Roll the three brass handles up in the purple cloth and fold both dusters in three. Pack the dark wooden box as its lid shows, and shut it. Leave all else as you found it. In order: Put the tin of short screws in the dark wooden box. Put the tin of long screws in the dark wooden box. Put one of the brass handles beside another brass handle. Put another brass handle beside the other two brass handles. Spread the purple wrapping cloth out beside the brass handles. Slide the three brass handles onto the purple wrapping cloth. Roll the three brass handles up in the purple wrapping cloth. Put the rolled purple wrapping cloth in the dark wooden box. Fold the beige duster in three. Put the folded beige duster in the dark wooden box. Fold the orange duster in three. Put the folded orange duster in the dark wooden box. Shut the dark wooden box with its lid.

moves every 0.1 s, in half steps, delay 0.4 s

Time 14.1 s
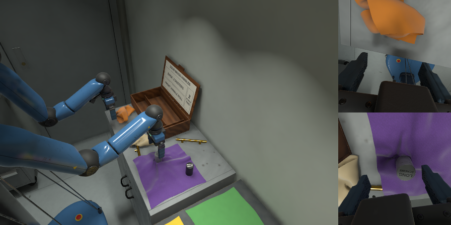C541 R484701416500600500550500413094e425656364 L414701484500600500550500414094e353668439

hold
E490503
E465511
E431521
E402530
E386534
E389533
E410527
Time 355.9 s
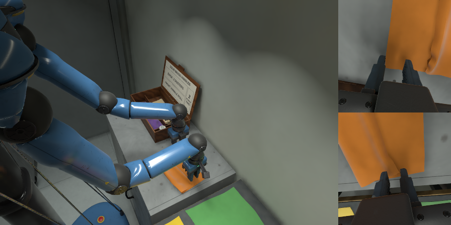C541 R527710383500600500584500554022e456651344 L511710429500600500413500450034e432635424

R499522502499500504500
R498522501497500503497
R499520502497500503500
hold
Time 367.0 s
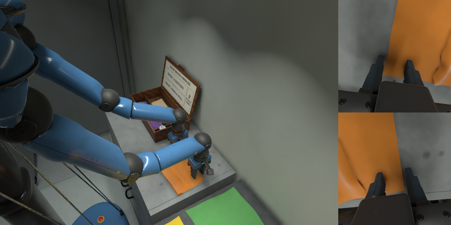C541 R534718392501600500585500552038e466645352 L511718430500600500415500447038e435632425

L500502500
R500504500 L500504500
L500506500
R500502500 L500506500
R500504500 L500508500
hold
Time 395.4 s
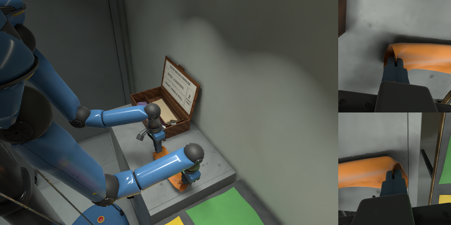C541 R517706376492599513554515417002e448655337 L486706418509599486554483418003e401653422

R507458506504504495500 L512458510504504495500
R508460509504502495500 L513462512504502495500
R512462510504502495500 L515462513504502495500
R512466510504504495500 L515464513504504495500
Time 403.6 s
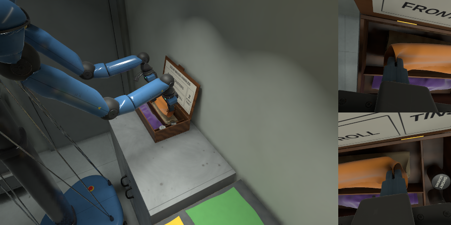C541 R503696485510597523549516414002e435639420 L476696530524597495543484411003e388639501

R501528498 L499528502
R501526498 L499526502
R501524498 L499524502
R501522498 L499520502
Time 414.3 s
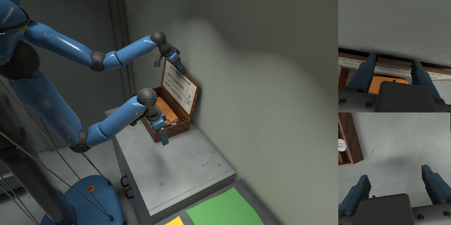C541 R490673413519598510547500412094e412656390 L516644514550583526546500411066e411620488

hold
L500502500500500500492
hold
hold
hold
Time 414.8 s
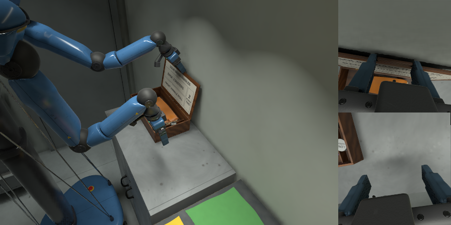C541 R490673413519598510547500412094e412656390 L516644514550582526546500411060e411620488

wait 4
L496500499
L489498495
L482496490501500498500
L476496489
L469496485502500499500
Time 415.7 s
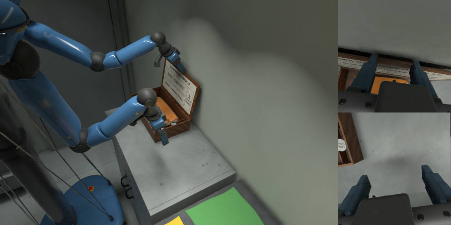C541 R490673413519598510547500412094e412656390 L515644514550582526546500411060e411621488

L466496482503498497500
L462498480503498497500
L460498480501500496500
L458502479502500494500
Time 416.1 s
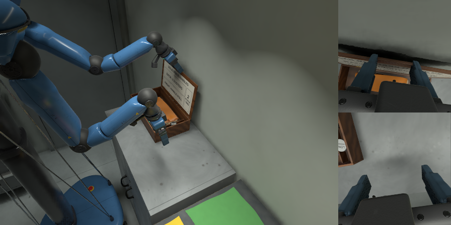C541 R490673413519598510547500412094e412656390 L510643512552581527546500411060e407626487

L455504476504500495500
L453506476504500495500
L453508476502500494500
L453510476501500496500
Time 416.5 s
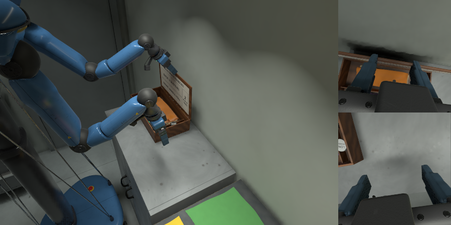C541 R490673413519598510547500412094e412656390 L502643507556578529546500411060e399634484

L455512476503498497500
L459514477504498495500
L462516480502500494500
L468514482501500496500
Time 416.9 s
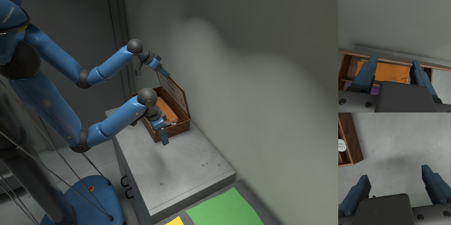C541 R490673413519598510547500412094e412656390 L492645502559575531546500411060e389642481

L471514485503500497500
L477512487
L482508490501500498500
hold
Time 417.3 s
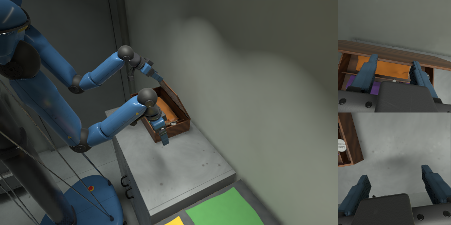C541 R490673413519598510547500412094e412656390 L483649498562572532546500411060e379648478

L497500497
hold
hold
L489504495
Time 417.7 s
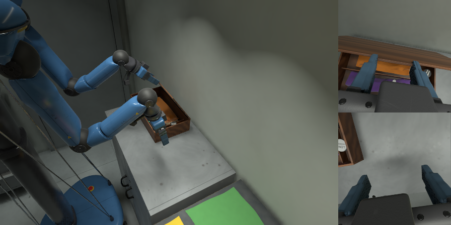C541 R490673413519598509547500412094e412656390 L480651496563570533546500411060e374650478

L480512490501500498500
L475518486503500497500
L470524483504500495500
L466530482504500495500
L466534482504500495500
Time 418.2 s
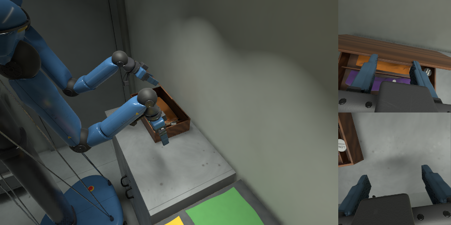C541 R490673413519598509547500412094e412656390 L478652495564570533546500411060e371651477

L468536482504500495500
L470538483504500495500
L472542483504500495500
L474544484504500495500
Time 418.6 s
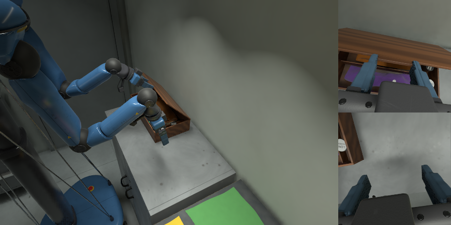C541 R490673413519598509547500412094e412656390 L471659491567566535547500412060e360655476

L475544484504500495500
L477546487504500495500
L481546488504500495500
L483546489504500495500
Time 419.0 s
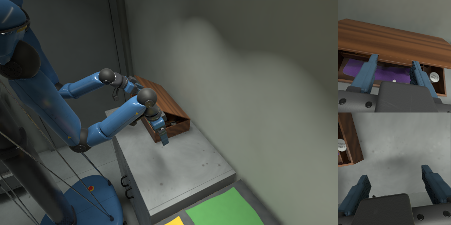C541 R490673413519598509547500412094e412656390 L464668488569562537547500412060e349657477

L484548489504500495500
L488546492504500495500
L492542493502500494500
L493538494501500496500
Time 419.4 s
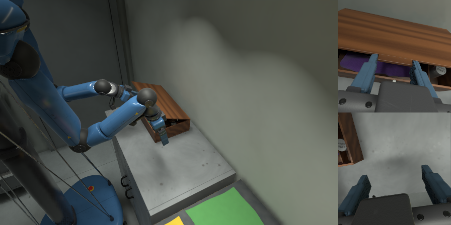C541 R490673413519598510547500412094e412656390 L460678485572558538547500412060e340658478

L495534494503500497500
L497530497
L499526498502500499500
L499522498502500499500
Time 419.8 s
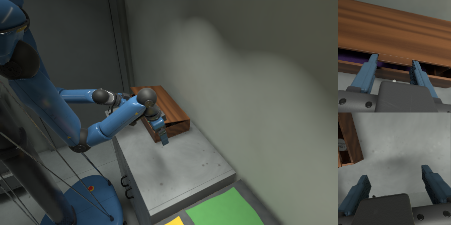C541 R490673413519598509547500412094e412656390 L457689484575554539546500411060e335658479

L501518498501500498500
L501512498
L501506498
hold
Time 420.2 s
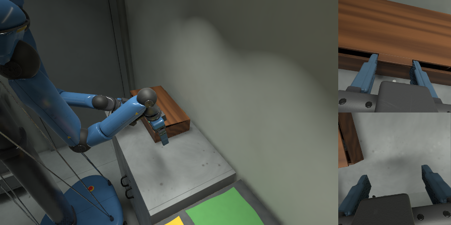C541 R490673413519598509547500412094e412656390 L456694484576552540546500411060e334658479

hold
hold
L502502499
L502508499502500499500
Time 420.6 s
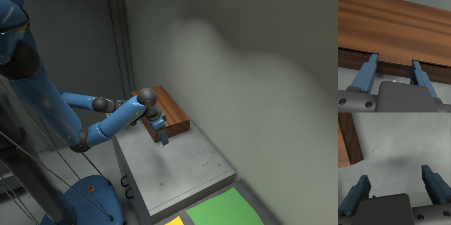C541 R490673413519598509547500412094e412656390 L456696484576551540546500411060e334658479

L502508499
L502508499
L502506499500500500500
L502506499
L502506499
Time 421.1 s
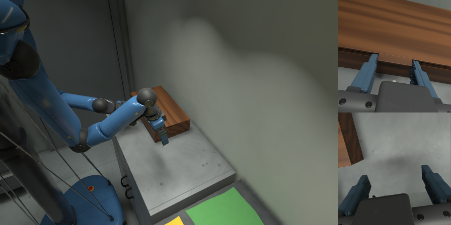C541 R490673413519598509547500412094e412656390 L456698483577550540546500411060e334658479

hold
hold
L502500499
hold
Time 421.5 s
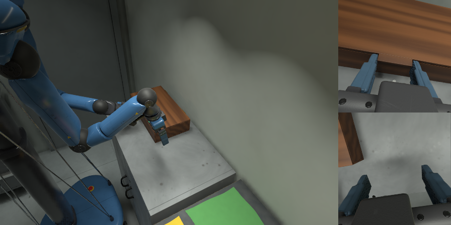C541 R490673413519598509547500412094e412656390 L456699483577550540547500411060e334658479

hold
L500500500
hold
hold
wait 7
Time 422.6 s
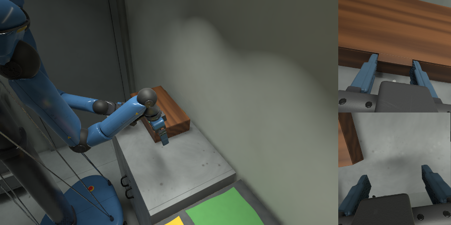C541 R490673413519598510547500412094e412656390 L456699483577550540547500411060e334658479

L500500500500500500520
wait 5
L496498499500500500507
L490492493
L481488486500500500507
L472482483
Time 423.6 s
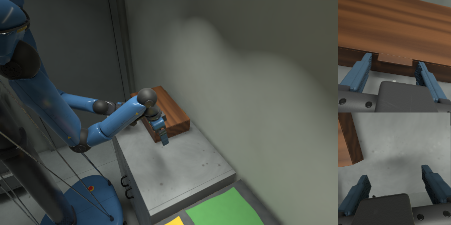C541 R490673413519598510547500412094e412656390 L456699483577550540547500411080e334658479

L465474483
L467470490496500507500
L469470499493500517500
L469464507490500520500
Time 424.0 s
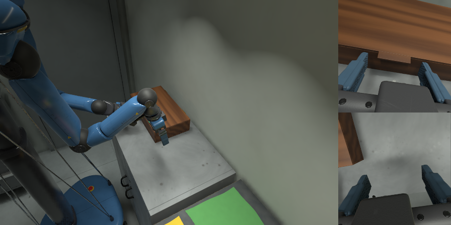C541 R490673413519598510547500412094e412656390 L453697481577550540547500411094e331658480

L467456513490500520500
L465450521490500518500
L467452526491500516500
L480470517495500511500
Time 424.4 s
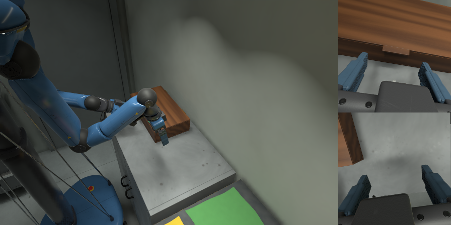C541 R490673413519598510547500412094e412656390 L445691480572558538546500411094e326657482

L494490505
hold
hold
hold
